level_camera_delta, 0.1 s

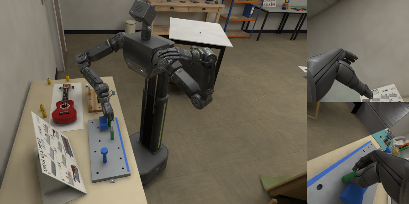R -199 934 1079, -1 100 -2, 51 -1 -86, 14, tips 12 25 104, 20 51 106, 4 52 106, -9 36 47, -18 35 42. L 92 412 916, -85 53 3, 49 75 46, 81, tips 13 10 103, 18 -89 104, 3 -90 105, -11 -90 102, -24 -88 86. Base. Camera 1844, 5 58 81, 100 -9 0

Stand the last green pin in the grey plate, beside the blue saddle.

R500499500500500500503t500498499i500501499m500501500r500500500l500500500 L500500500500500500500 B500500500
